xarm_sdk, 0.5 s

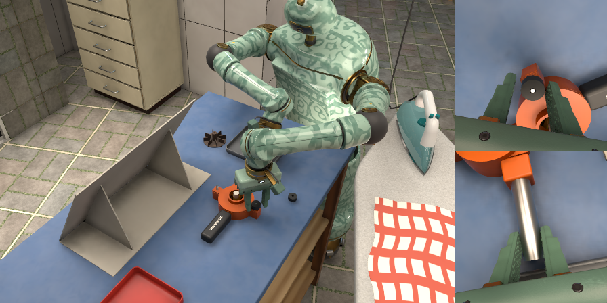R 563 176 840, 53 19 -83, 33 -94 0, 24. L 671 305 867, 0 1 -100, 94 -35 0, 36. Base. Camera 1200 868 1722, -46 -60 -66, -79 61 0
right.set_servo_cartesian([563.5, 175.7, 839.7, -179.9, -34.3, 19.3])
right.set_gripper_position(183)
left.set_servo_cartesian([670.5, 304.7, 866.9, -179.8, -0.5, 69.8])
left.set_gripper_position(281)
base.move(0.0, 0.0, 0.0)

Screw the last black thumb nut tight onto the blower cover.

right.set_servo_cartesian([563.7, 175.8, 839.8, -179.9, -34.6, 19.2])
right.set_gripper_position(1)
left.set_servo_cartesian([647.1, 308.8, 902.1, -180.0, -0.4, 110.6])
left.set_gripper_position(305)
base.move(0.0, 0.2, 0.0)
